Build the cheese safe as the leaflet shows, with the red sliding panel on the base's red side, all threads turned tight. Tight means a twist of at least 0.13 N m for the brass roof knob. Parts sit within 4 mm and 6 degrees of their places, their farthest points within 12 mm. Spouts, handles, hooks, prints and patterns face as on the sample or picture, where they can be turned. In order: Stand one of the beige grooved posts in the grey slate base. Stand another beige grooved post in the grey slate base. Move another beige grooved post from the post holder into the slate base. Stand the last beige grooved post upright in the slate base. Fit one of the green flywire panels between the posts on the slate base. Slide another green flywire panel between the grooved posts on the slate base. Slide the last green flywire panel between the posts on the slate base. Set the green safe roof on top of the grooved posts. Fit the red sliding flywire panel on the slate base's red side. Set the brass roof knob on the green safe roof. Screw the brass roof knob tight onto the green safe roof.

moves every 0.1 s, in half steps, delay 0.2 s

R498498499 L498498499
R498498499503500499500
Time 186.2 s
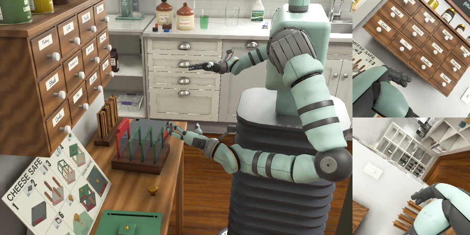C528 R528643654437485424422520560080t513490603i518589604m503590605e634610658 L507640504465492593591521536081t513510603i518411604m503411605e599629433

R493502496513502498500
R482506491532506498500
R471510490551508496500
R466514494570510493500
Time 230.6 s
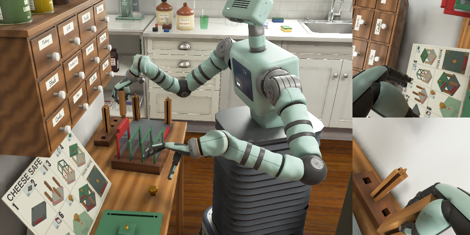C528 R441674624499600500402499482016t512526603i518554605m504554604e511674665 L487663479437571468576550459081t513510603i518411604m503410605e602659469

R560506454500452500500
R560504454499452497500
R560506454499454497500
R560506454498454499500
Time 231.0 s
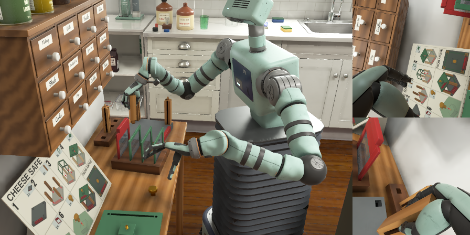C528 R454676614499600500414499449016t512526603i518554605m504554604e515677667 L487663479437571468576550459081t513510603i518411604m503410605e602659469

R560504454498454499500
R562504455498452499500
R560506454498452499500e505508487
R559506456499454497500e504508481
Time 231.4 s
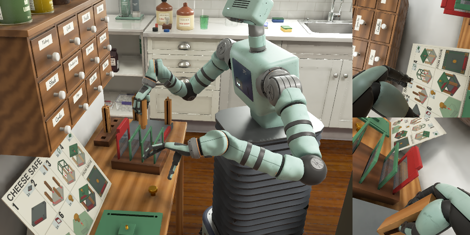C528 R467678603499600499437498422016t512526603i518554605m504554604e517679667 L487663479437571468576550459081t513510603i518411604m503410605e602659469

R556506457499456497500e501506482
R548506463498464499500e502506485
R537508473500472500500e504506486
R524506484500480500500t506531484i498475488m499488495
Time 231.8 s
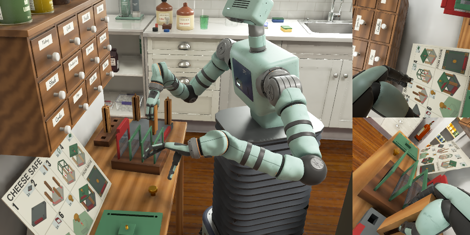C528 R479680594499600499465499406016t512526603i518554605m504554604e518681663 L487663479437571468576550459081t513510603i518411604m503410605e602659469

R514504492498490499500t505525489i499479491m499491496
R507502497498496499500t504524491i498480492m500492497
hold
Rt502524490
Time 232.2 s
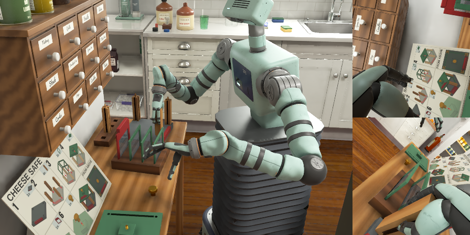C528 R482681591500600498474498403016t514525604i519554605m503554604e519682662 L487663479437571468576550459081t513510603i518411604m503410605e602659469

hold
hold
hold
R501496505
Rt501524490
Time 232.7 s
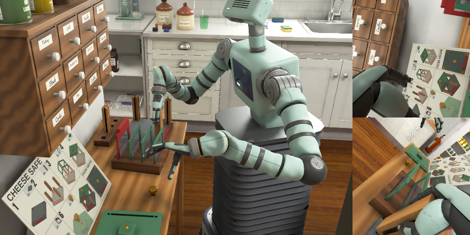C528 R482681591500600498474498403016t514525604i516554605m503554604e519682662 L487663479437571468576550459081t513510603i518411604m503410605e602659469

hold
hold
R500498500500496500500
R500500500502494501500
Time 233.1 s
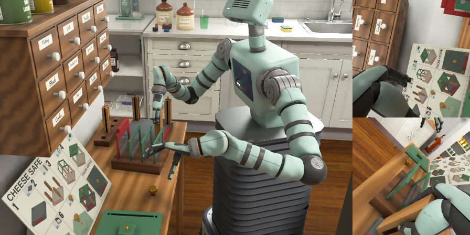C528 R482681591500600498475498403016t514525604i516554605m503554604e519682662 L487663479437571468576550459081t513510603i518411604m503410605e602659469

R498500499502490501500
R498500496502488501500
R499502497502490501500
R500500500500492500500
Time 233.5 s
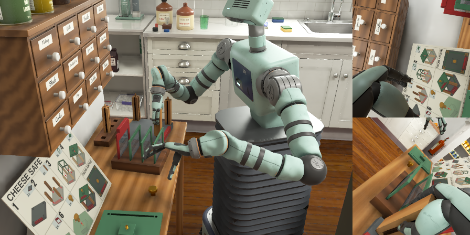C528 R481682591499600500481500402016t514525604i516554605m503554604e518681661 L487663479437571468576550459081t513510603i518411604m503410605e602659469

Rt500524490i501479491
hold
R502498501
Ri497481492
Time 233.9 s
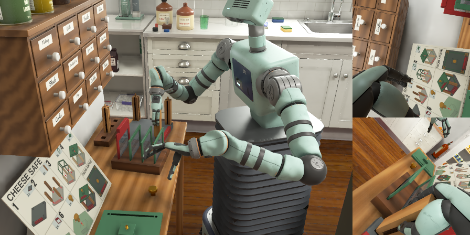C528 R481682590499600500485500401016t513525604i520554605m504554604e517681661 L487663479437571468576550459081t513510603i518411604m503410605e602659469

hold
R501496503499502502500
R501496503499506502500
R500498500500506500500
